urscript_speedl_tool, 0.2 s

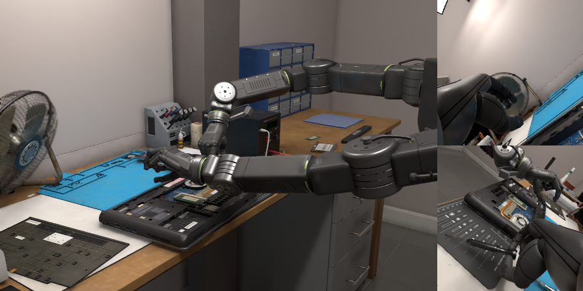R 2 411 1203, 14 99 -8, -48 0 -88, 2, tips 14 28 89, 15 48 91, 5 38 53, -9 36 47, -18 35 42. L -149 363 1022, -74 59 32, 52 80 -28, 23, tips 13 -22 105, 20 -57 106, 5 -57 105, -8 -34 55, -18 -33 50. Camera 450, 0 28 96, 100 0 0

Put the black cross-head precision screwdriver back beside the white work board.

speedl(in_tool([-0.018, -0.005, 0.047, -0.02, -0.24, 0.04]), a=5) # right
rq_move(255) # right
set_thumb([0.000, 0.000, 0.000]) # right
set_index([0.000, 0.000, 0.000]) # right
set_middle([0.000, 0.000, 0.000]) # right
set_ring([0.000, 0.000, 0.000]) # right
set_little([0.000, 0.000, 0.000]) # right
speedl(in_tool([0.000, 0.000, 0.000, 0.00, 0.00, 0.00]), a=5) # left
rq_move(182) # left
set_thumb([0.000, 0.000, 0.000]) # left
set_index([0.000, 0.000, 0.000]) # left
set_middle([0.000, 0.000, 0.000]) # left
set_ring([0.000, 0.000, 0.000]) # left
set_little([0.000, 0.000, 0.000]) # left
